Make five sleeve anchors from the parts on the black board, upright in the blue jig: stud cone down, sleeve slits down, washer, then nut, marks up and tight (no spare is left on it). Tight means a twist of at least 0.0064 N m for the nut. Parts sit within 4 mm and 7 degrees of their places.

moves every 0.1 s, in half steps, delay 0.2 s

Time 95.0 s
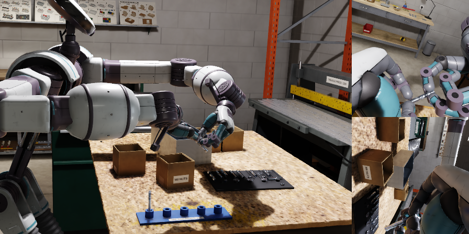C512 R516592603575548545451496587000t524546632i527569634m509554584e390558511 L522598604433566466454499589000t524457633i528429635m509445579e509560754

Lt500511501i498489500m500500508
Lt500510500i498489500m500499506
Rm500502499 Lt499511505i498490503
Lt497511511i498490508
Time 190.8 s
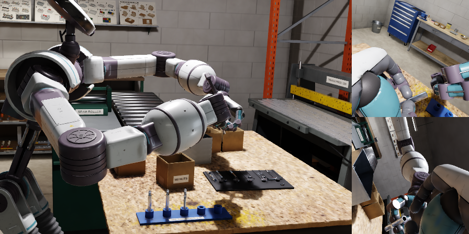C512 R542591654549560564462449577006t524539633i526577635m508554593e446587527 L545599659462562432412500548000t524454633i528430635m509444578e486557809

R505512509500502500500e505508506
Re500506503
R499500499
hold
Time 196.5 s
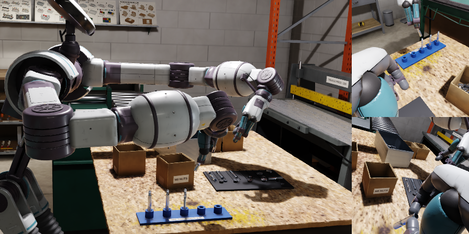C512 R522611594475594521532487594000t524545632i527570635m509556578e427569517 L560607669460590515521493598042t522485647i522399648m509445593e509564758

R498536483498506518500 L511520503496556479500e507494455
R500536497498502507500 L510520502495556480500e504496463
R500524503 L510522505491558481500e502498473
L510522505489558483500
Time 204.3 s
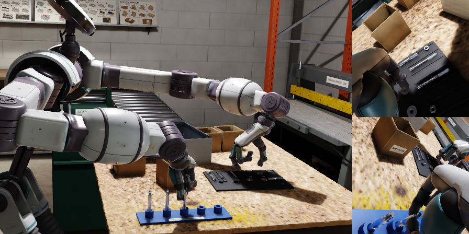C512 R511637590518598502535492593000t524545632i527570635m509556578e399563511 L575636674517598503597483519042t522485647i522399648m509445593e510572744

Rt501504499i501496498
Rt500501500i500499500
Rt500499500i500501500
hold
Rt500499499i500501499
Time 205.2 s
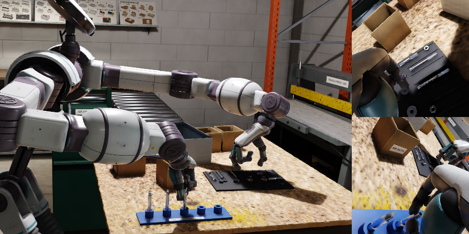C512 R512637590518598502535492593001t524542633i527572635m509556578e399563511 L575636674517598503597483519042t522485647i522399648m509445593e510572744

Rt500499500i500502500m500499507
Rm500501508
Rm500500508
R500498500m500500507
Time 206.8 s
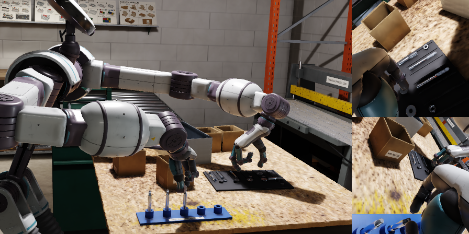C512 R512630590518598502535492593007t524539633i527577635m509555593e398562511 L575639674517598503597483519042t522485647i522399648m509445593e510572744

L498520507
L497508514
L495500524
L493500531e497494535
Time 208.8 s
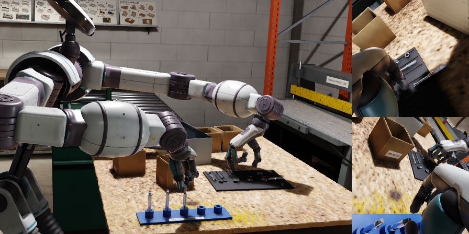C512 R512631590518598502535492593007t524539633i527577635m509555593e398563511 L572642688517599503597483519042t522485647i522399648m509445593e508576758

L491486511500500503500t501496494i501504494e497488514
L478472523498500507500t502493488i503507489
L463474540495500515500t502490488i503509488
L453494549496500523500t501490493i502509493
L462506541496500523500t500490497i501509497
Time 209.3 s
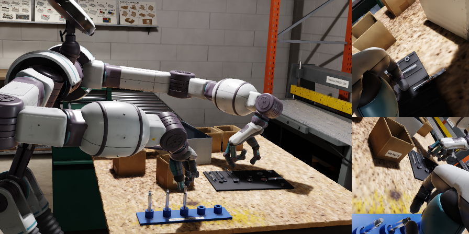C512 R512631589518598502535492593007t524539633i527577635m509555593e398562511 L569638691514599502597486519033t523479638i524406640m509445593e507574764

L478510523497500517500t500493499i501510500
L490512510i500505500
Lt501496500i501505500
Lt500498500i500501500
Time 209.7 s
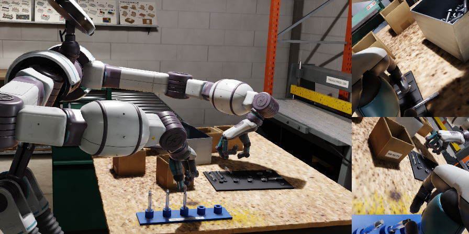C512 R512631590518598502535492593007t524539633i527577635m509555593e398562511 L561639698500600499598500519016t524468633i526418635m509445593e505578769

Lt501501499i501505499m500500499
Lt500502500i500501500m500501500
Lt500498500i500501500
R500500500 Lt500496501m500500501
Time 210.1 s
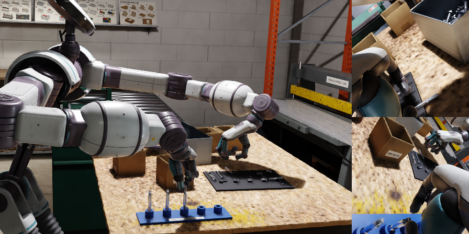C512 R512631589518598502535492593007t524539633i527577635m509555593e398562511 L561639698500600499598500519012t524466633i526422635m509445592e505578768

Lt500497500
Lt500496498i501506498m500500498
Lt499500500i500500501m500500499
Lt500499500i500501500
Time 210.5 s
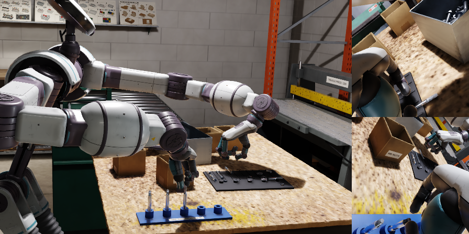C512 R512631590518598502535492593007t524539633i527577635m509555593e398562511 L561639698500600499598500519009t524463633i526422635m509446593e505578768

Lt500500501i500497501m500500501
hold
L497506503i500499500
L493518504500498500500e495504510
L488530508e494510514
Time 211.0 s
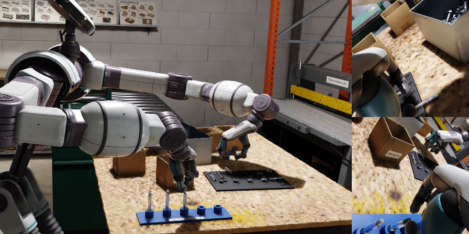C512 R512631590518598502535492593007t524539633i527577635m509555593e398562511 L561639698500600499598500519007t524462633i527422635m509446593e505578768

L488538511500498500500e492516515
L490540510e494520514
L493534504500498500500e496516507
L496524501
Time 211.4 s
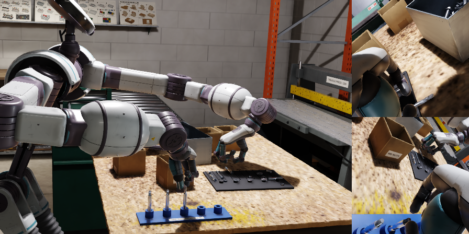C512 R512631590518598502535492593007t524539633i527577635m509555593e398562511 L559646700500600500598500520007t524462633i527422635m509446593e504581771

L500516500
L500514500
L500508500
L500504500
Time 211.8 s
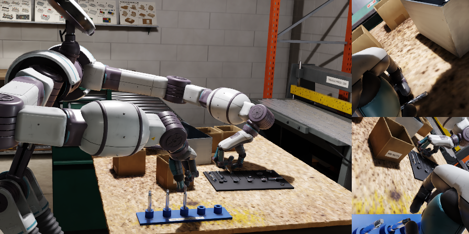C512 R512631590518598502535492593007t524539633i527577635m509555593e398562511 L558651700500600500598500521007t524462633i527422635m509446593e503583771

hold
hold
hold
hold
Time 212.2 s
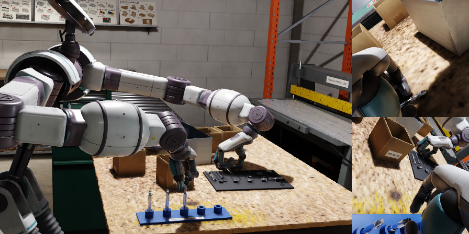C512 R512631590518598502535492593007t524539633i527577635m509555593e398562511 L558651700500600500598500521007t524462633i527422635m509446593e503583771

Lt500496500i500503500
Lt500495500i500505500
hold
Lt500497500i501505500
Lt500498500i501505500
Lt500497500i501505500
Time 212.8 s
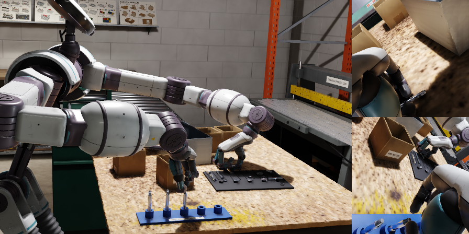C512 R512631590518598502535492593007t524539633i527577635m509555593e398562511 L558652700500600500598500521000t524457633i527427635m509446593e503583771

Lt500497500i500505500
Lt500496500i500504500
Lt500500499i500501499
Lt501498498i501502498m500500498
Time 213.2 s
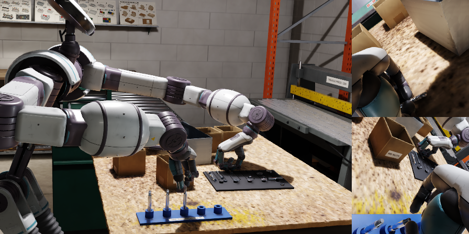C512 R512630590518598502535492593007t524539633i527577635m509555593e398562511 L558651700500600500598500521000t524455633i527432636m509446593e503583771

L500502500m500501496
Lt501496499i501503499
L500502500i500504499m500500496
Lm500500496
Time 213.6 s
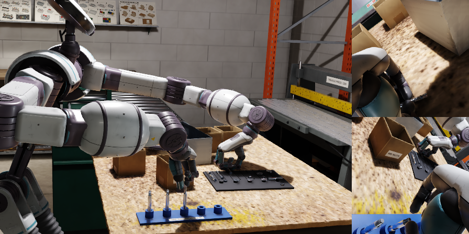C512 R512631590518598502535492593007t524539633i527577635m509555593e398562511 L558652700500600500598500521000t524454632i528432635m509446590e503583771

Lm500500496
Lt500497499i501503498m500500496
hold
hold
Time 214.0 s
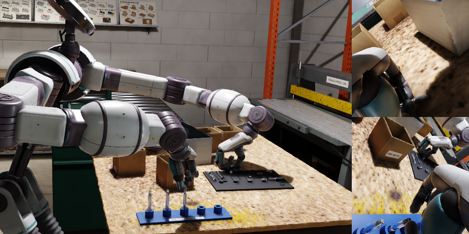C512 R511630590518598502535492593007t524539633i527577635m509555593e398562511 L558652700500600500598500521000t524454633i528433635m509446585e503583771

R501478501 L500498500m500499499
R503454506499500496500 L500492500
R511434523495496486500 L500484500
R520424542491492473500 L500476500i500504498m500499498
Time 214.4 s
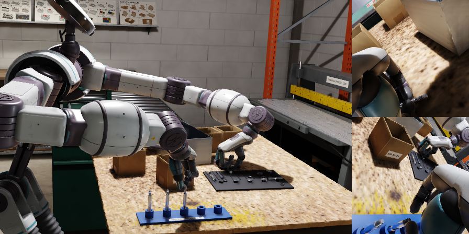C512 R512629590518598502535492593007t524539633i527577635m509555593e398562511 L558652700500600500598500521000t524454633i528433635m509446583e503583771

R526420557488488464500 L500462497
R529418563486486459500 L499444493501498501500
R532420566487486457500 L495422474504492502500m500500498e510460490
R532422566490486454500 L492408453508486503500e513452476
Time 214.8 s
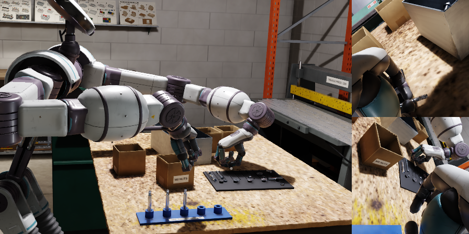C512 R517611599538592497527492596007t524539633i527577635m509555593e401562511 L558645700500600500598500521000t524454633i527433635m509445581e504580772

R531426562491486456500 L488402435514480506500e518452458
R529432558493486457500e532500505 L484408422518474510500e520456440
R527440552494488462500 L483424409524466513500e519464424
R524448543494490467500 L483440400526456516500e518472414
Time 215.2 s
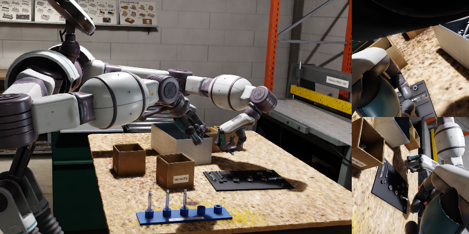C512 R525594612565575495515494599007t524539633i527577635m509555593e408563512 L556626689497600507595501533000t524454633i527433635m509445579e507570764

R517466533497492476500 L482460396528452521500e516482409
R513474523498494483500 L482464396528450521500e511486413
R505486511499496490500 L483468398528450524500e507492414
L482468399526450525500e504494419
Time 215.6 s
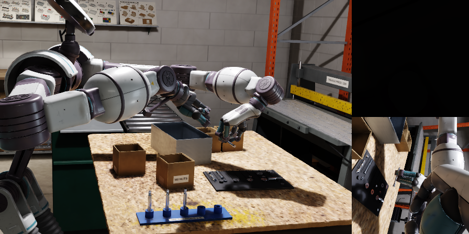C512 R531584621580560497507495600007t524539633i527577635m509555593e413563513 L551613669479595523579503561000t524454633i527433635m509445579e510565745

L483470400520452528500e500502426
L485468402516452529500e496506438
L485470405515450530500e496510452
L484474410513452532500e497514467
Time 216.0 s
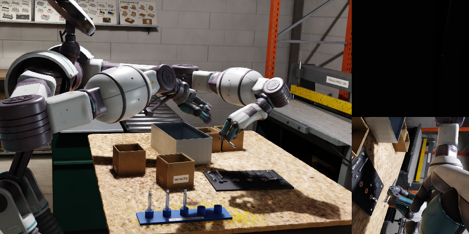C512 R531583622582558498506496600007t524539633i527577635m509555593e413563513 L547605648452583527552502585000t524454633i527433635m509445579e510564728

L485476423510458529500e498514483
L488482435508464523500e500514494
L492484453505472517500e500508503
L494492467504480513500
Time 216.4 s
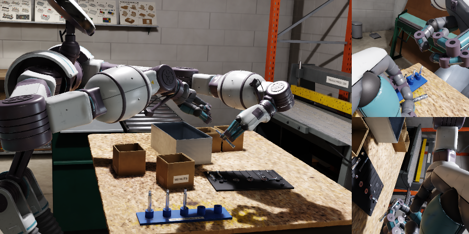C512 R531583622582558498505496600007t524539633i527577635m509555593e413563513 L542599629429568516522501597000t524454633i527433635m509445579e510566722

L498496483501488507500
hold
hold
hold
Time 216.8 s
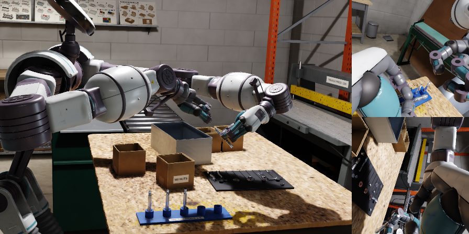C512 R531583622582558498505496600007t524539633i527577635m509555593e413563513 L541597622422562509510499599000t524454633i527433635m509445579e510567722

R507514504500500494500
R512530507499500490500
R518540508499500490500
R524538505499500493500
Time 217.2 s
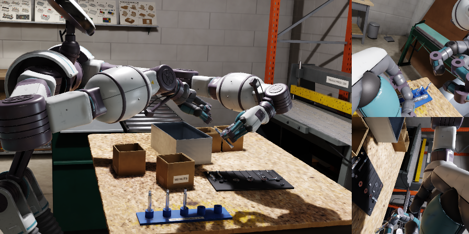C512 R532585623583556498505495600007t524539633i527577635m509555593e414564513 L541597622422562508510499599000t524454633i527433635m509445579e510567722

R525530501
R521520499500500497500
R513512499
hold
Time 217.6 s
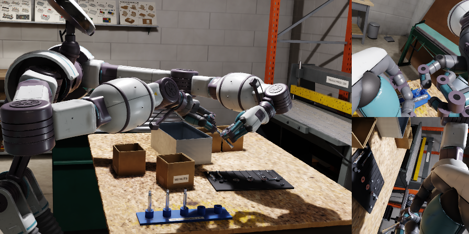C512 R536591623585552498505496600007t524539633i527577635m509555593e416566513 L541597622422562508510499599000t524454633i527433635m509445579e510567722

hold
hold
hold
hold
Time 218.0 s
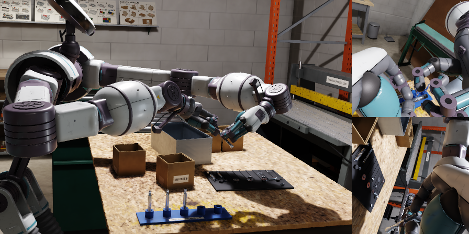C512 R538593623586552498505496600007t524539633i527577635m509555593e417567514 L541597622422562508510500599000t524454633i527433635m509445579e510567722

Rt500503500i500497500
R499500501t500505500i500496500
Ri500496500
Rt500503500i500495500
Rt500503500i500495500
Ri500495500
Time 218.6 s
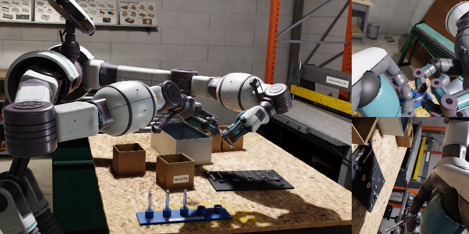C512 R538592623586551498505496600000t524543633i527573635m509555593e417567514 L541597622422562508510500599000t524454633i527433635m509445579e510567722

Rt500503500i500501500
Rt501500500i500499499
Rt501502499i501496498m500500498 Lt500498499i501503498
Rt501504497i501493496m500499496 Lt500499500i500501499
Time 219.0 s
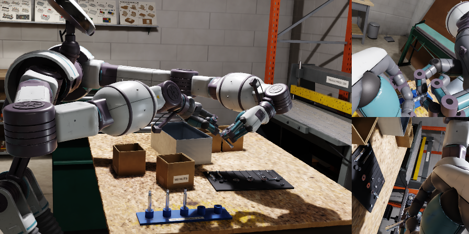C512 R538593623586551498505496600000t524545633i527571636m509555593e417567514 L541597622422562508510499599000t524454633i527433635m509445579e510567722

Rt500506497i501493497 Lt500501500i500499500
Rt500507497i501493497m500500496
Rm500500496 Lt500502500i500499500
Rt501507497m500500496 Lt500502500i500499500
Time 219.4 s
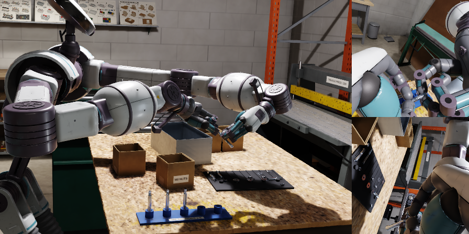C512 R538593623586551498505496600000t524546632i527568635m509554589e417567514 L541597622422562508510499599000t524454633i527432636m509445579e510567722

Ri501493497m500500496 Lt500503500i499497500
Rm500500496 Lt500506500i499491499m500501504
Rm500500496 Lt500510501i499489499m500501508
Rm500500496 Lt500511501i499489500m500502509
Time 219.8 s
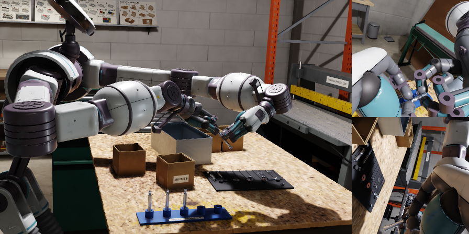C512 R538593623586552498505496600000t524546633i527568635m509554584e417567514 L541597622422562508510500599000t524457633i527429636m509445579e510567722

Lt500511500i498490500m500500508
Rm500501498 Lt500511500i498490500m500499506
Lt499511506i498489503
Lt497511512i498490508
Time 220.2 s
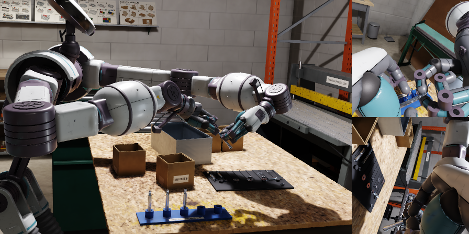C512 R538593623586552498505496600000t524546633i527568635m509554580e417567514 L541597622422562508510500599017t524469634i526417635m509447589e510567722

Lt497510515i497490512
Lt497503508m500500501
Lt499499500
Lt500500498
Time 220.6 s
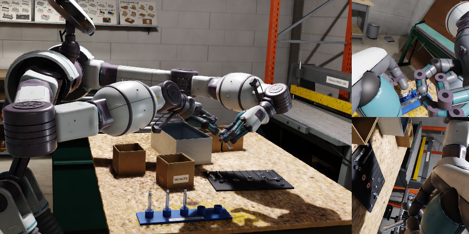C512 R538593623586552498505496600000t524546633i527568635m509555579e417567514 L541597622422562508510500599041t521484647i522401646m509445592e510567722

Lt501502499
Lt501502500
L503498500
L517486498
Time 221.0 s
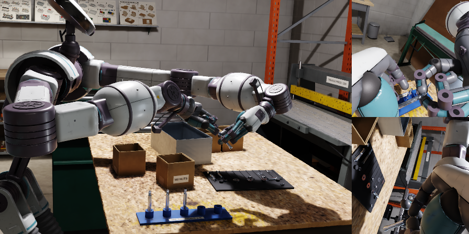C512 R538593623586552498505496600000t524546633i527568635m509555579e417567514 L541597622422562508510500599041t521484647i522400648m509445593e510567722

R497500500 L534474498500502497500
R482504495501498504500 L542478507499512490500
R466510490501496510500 L540490520496524484500
R472516476501494518500 L525504529495532480500
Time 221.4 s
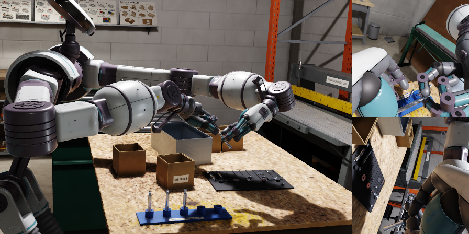C512 R537593624586552498505496600000t524546633i527568635m509555579e416567513 L546593623423563509511500599042t522484646i522400648m509445593e508564713

R487518466501490527500 L510514531496534479500
R496522460500486533500 L506524536497534476500
R499528452500484541500 L507530543497538473500
R499532443500482550500 L507534548495544472500e504482521
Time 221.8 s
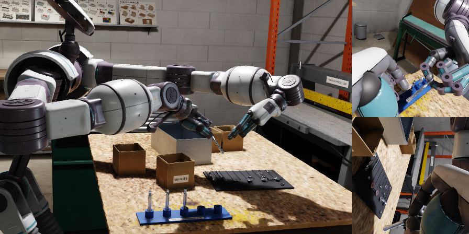C512 R532596619579562502501496600000t524546633i527568635m509555579e412565513 L551594628434573519529501596042t522484646i522400648m509445593e506561702

R499536438497480555500 L507534551494546470500
R498544436495478556500e556508513 L505534553490548469500
R498554439494478555500 L505536555484548471500
R500562445493480551500 L507536560481546474500
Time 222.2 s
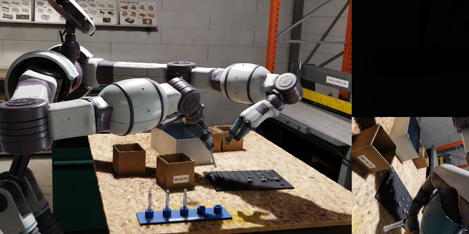C512 R530604606550586511488494599000t524546633i527568635m509555579e418566514 L554603640462586533559495581042t522484646i522400648m509445593e508558711

R501570455492486541500 L508536561479546478500
R501570469493490531500 L508536558477546478500
R499560482495494518500 L507538560477546478500e504504589
R499544493 L507542562477546478500e501506592
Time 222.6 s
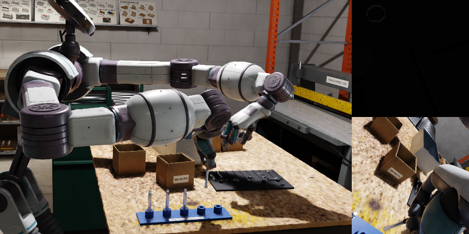C512 R528616597522597513478492597000t524546633i527568635m509555579e427569516 L556610650488595530580491560042t522484646i522400648m509445593e510558725

R497524500 L508552567478542482500e497518590
R499510501 L509566565478538485500e494534585
L511568553483530491500e492536565
L509564536489518494500e493534542
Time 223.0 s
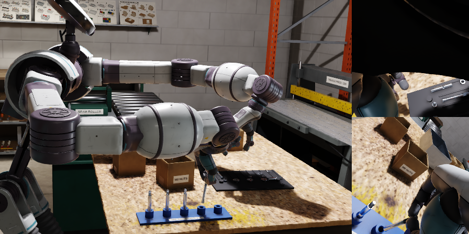C512 R527626594514598512476492597000t524546633i527568635m509555579e430572518 L559622664512599511594485529042t522484646i522400648m509445593e510562749

L504558516496508498500e497530517
L501540504
L497524497
L499508499
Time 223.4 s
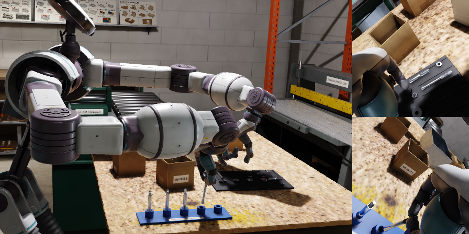C512 R528626594514598512476492597000t524546633i527568635m509555579e431572518 L561634671517598502597483519042t522484646i522400648m509445593e509568754

hold
hold
hold
R496502498502500496500
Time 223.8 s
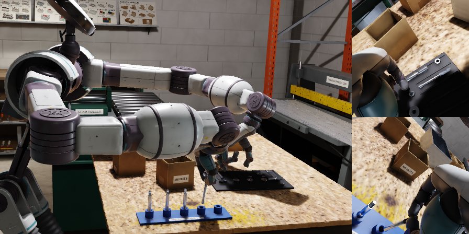C512 R528626594514598512476492597000t524546633i527568635m509555579e431572518 L561636671517598502597483519042t522484646i522400648m509445593e509569754

R489504497505500490500
R486506497506500486500
R486504497508500485500
R487506498507500488500
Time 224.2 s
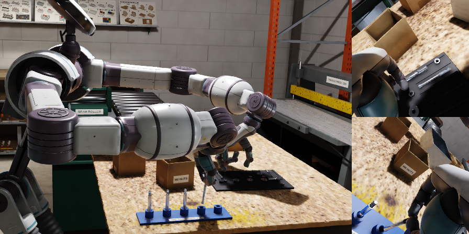C512 R527627594518597513476491597000t524546633i527568635m509555579e426571516 L561637671517599502597483519042t522484646i522400648m509445593e509569754

R493508498
R499510499
R501510499
R500510500
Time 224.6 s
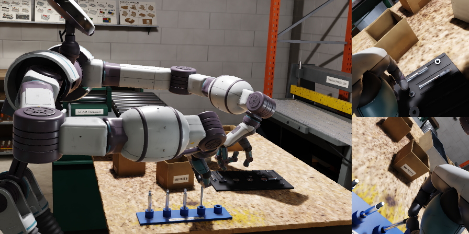C512 R525628594525595517475489596000t524546633i527568635m509555579e422571515 L561636671517598502597483519042t522484646i522400648m509445593e509569754

R500510500
R500510500
R500512500
R500512500
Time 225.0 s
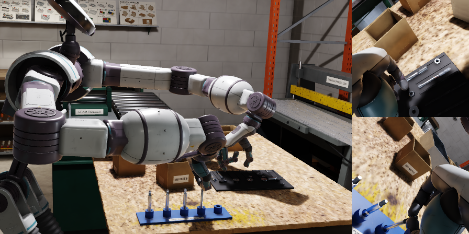C512 R525630594525595517475489596000t524546633i527568635m509555579e422571515 L561636671517598503597483519042t522484646i522400648m509445593e509569754

R500512500
R500512500
R500510500
R500508500
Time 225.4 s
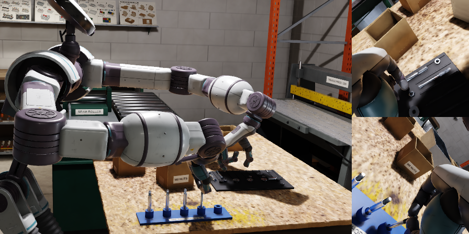C512 R525633594524595517475489596000t524546633i527568635m509555579e422572515 L561636671517598503597483519042t522484646i522400648m509445593e509569754

Rt502508496m500501500
R500502500
hold
hold
